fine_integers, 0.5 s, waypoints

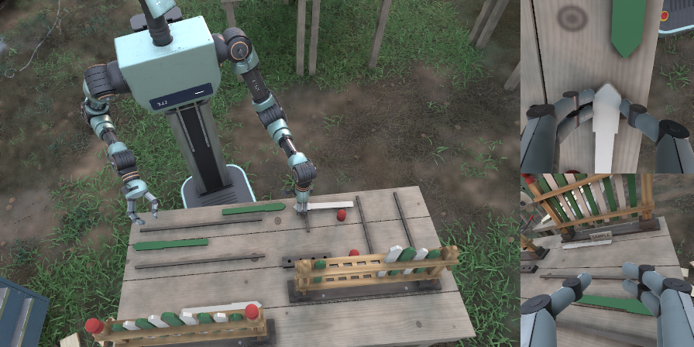R 413 -262 197, 87 8 -48, -5 -97 -25, 38, tips 0 -28 145, 12 27 146, -12 26 146. L 488 320 26, 2 -6 -100, -96 28 -3, 28, tips 0 22 145, 12 -23 146, -12 -23 146. Base. Camera 1135 22 1323, -55 13 -82, 33 94 -8
41340,-26185,19745,-25379,2488,-14781,3775,0,-2836,14512,1151,2655,14631,-1151,2643,14623,48759,32012,2613,18734,-24946,910,2824,0,2235,14468,1151,-2290,14610,-1152,-2308,14599,0,0,0

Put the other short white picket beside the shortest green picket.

41338,-26164,19756,-25367,2490,-14786,3780,0,-2783,14507,1151,2630,14624,-1151,2603,14617,49512,32083,6800,19233,-24694,1223,1368,0,113,13596,1152,-413,14013,-1151,-634,14102,-6,-8,2
